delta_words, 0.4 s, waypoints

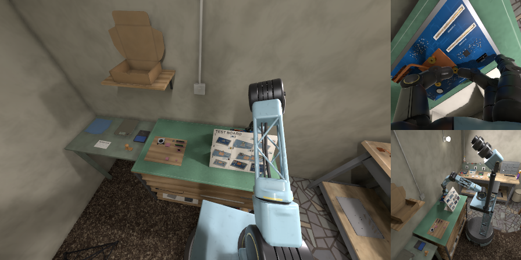R 485 867 698, 2 100 -3, 59 -4 -81, 8, tips 0 -18 158, 30 96 176, 0 14 161, -30 107 171. Base. Head 15 48. Camera 1741, 0 74 67, 100 0 0

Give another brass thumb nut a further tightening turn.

R down 1 tipaway 0 open 4t500497500i500500500m500502500r500498502
